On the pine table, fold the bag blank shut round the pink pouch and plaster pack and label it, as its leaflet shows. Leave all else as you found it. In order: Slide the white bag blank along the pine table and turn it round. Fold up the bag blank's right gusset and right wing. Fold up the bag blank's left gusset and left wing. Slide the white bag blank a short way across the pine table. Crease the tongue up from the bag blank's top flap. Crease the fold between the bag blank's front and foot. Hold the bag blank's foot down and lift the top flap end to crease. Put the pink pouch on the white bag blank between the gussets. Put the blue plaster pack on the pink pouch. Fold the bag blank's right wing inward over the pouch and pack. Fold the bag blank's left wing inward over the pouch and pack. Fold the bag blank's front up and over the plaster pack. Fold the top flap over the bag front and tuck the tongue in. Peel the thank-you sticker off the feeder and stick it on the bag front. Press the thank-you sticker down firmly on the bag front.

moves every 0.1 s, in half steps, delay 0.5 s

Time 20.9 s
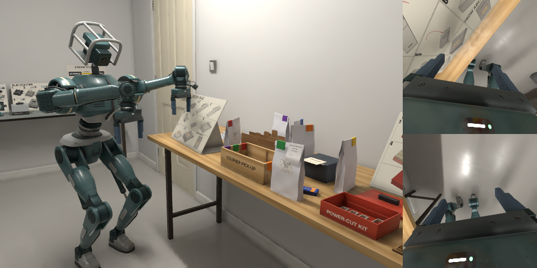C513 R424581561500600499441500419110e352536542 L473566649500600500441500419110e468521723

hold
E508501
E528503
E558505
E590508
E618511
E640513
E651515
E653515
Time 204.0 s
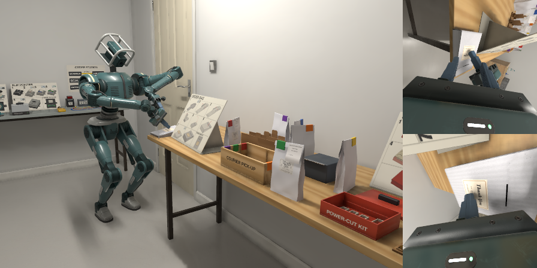C513 R446600727560571538441571461000e340551696 L434582747549563440524424439051e452516830

R496492497 L496492502500500500510e498490501
R490476494501500502512 L492484506500500500520e495482503
R485464487 L490480507
R479464486500500500525 L491480509500500500521
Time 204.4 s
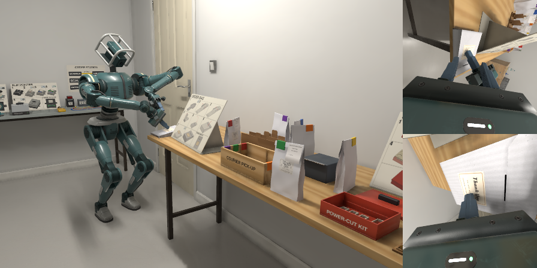C513 R446602727560570538441571462000e339551696 L434582747549563440524424439051e452516830

R477464485 L493478508
R474466484500498500523 L491480509500500500512
R473468482 L490482507
R476468483500500500518 L492484506
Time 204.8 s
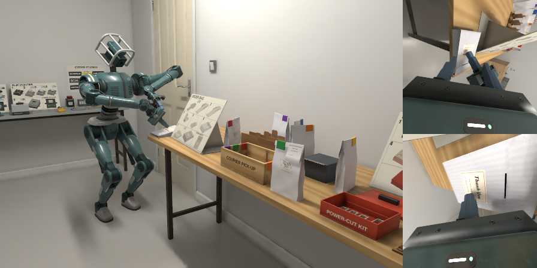C513 R444598726560571538441571462006e337548695 L433580748549563440524424439069e452513831

R476466483 L495490503
R474468484501500502518 L498496501
R475468481
R477470485500500500515
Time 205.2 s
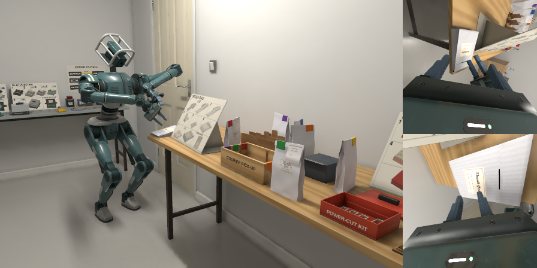C513 R438590723560570539441571461038e331545691 L431575750549563440524424439090e451510833

R477472485
R481476489
R490486494
hold
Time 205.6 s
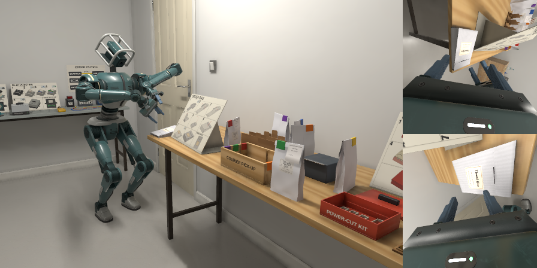C513 R433583719559571539440571462065e325542689 L430574750549563440524424439090e451510833

hold
hold
hold
hold
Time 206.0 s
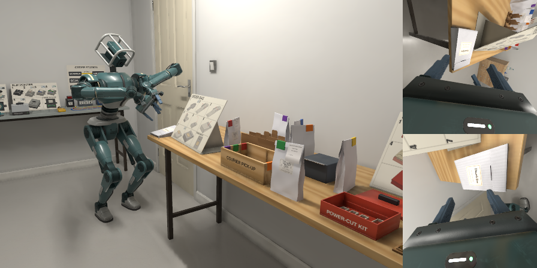C513 R429578716560571538441571462075e321540688 L430574750549563440524424439090e451510833

hold
hold
hold
hold
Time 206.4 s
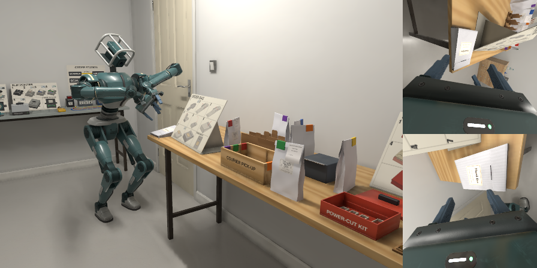C513 R429578717559571538441571462075e321540688 L430574750549563440524424439090e451510833

hold
R499500498
hold
hold
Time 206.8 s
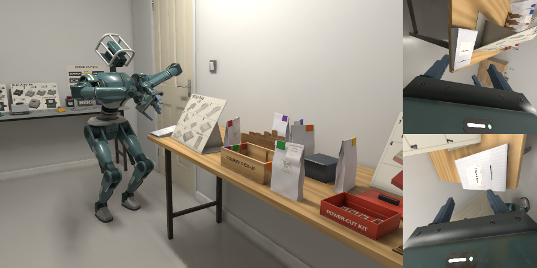C513 R429578717559571538441571462075e321540688 L430574750549563440524424439090e451510833

done
